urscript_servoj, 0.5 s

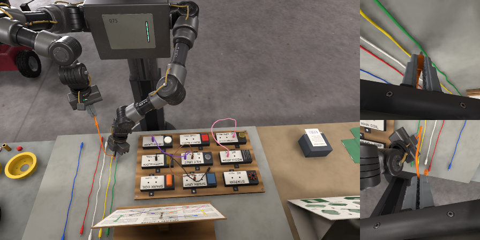R joints 117 22 -112 115 -69 18 -24, 471 -152 343, 0 0 -100, 43 -90 0, 2. L joints 70 -9 -115 70 -41 -25 118, 512 -124 35, 30 -30 -90, 70 71 0, 11. Torso joints 904. Base. Camera 1060 174 1032, -61 3 -79, 5 100 0
servoj([2.0414, 0.3753, -1.9483, 2.0008, -1.2101, 0.3186, -0.4120]) # right
rq_move(249) # right
servoj([1.2239, -0.1561, -2.0014, 1.2178, -0.7125, -0.4344, 2.0675]) # left
rq_move(231) # left
set_torso([0.904])
set_base([0.000, 0.000, 0.0000])

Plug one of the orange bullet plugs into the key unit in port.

servoj([2.0475, 0.3590, -1.9353, 1.9983, -1.2136, 0.3311, -0.3945]) # right
rq_move(254) # right
servoj([1.2239, -0.1555, -2.0014, 1.2190, -0.7120, -0.4348, 2.0676]) # left
rq_move(255) # left
set_base([0.000, 0.000, 0.0003])
